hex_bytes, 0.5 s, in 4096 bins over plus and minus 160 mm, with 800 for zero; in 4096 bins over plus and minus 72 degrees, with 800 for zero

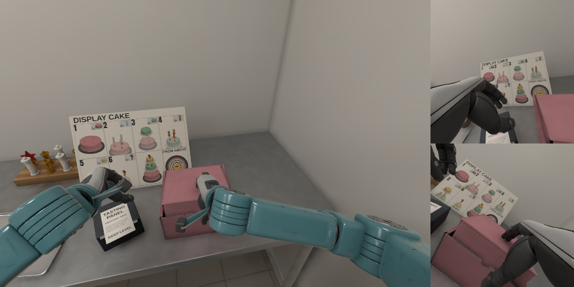R -37 452 361, -18 95 24, -14 -27 95, 93, tips 15 -5 125, 21 101 125, 5 105 125. L -227 379 338, 28 85 45, 64 19 -74, 33, tips 15 -23 125, 21 -71 125, 4 -71 125. Base. Head -9 35. Camera 1444, 0 57 82, 100 0 0

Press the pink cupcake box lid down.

7DE7658DF8A67FE81513C80485A8137FF7EE8157F37FA7FB800800800800800800A84800800800800800800800800800800800800800800
